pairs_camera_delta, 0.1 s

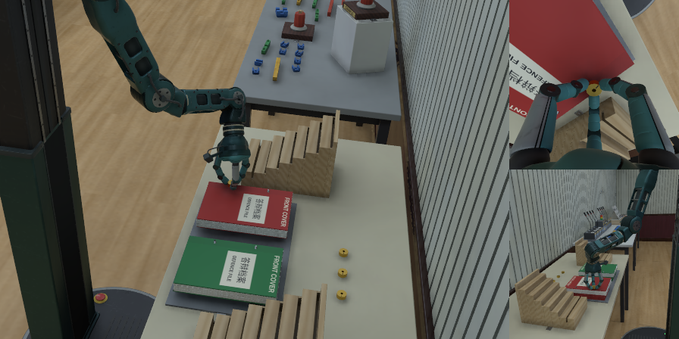R -65 35 1839, -5 82 57, -18 -57 80, 19, tips 0 -19 152, 15 9 152, -14 8 152. Base. Camera 1900, 6 -82 -57

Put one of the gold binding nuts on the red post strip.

position x=+1 y=+1 z=+0 rotation rx=-1.8 ry=+21.7 rz=+15.9 grip=-15 thumb thumb_x=+0 thumb_y=+9 thumb_z=-4 index index_x=-15 index_y=-7 index_z=-8 middle middle_x=+13 middle_y=-4 middle_z=-6 | base forward=+0 left=+0 turn_left=+0.0
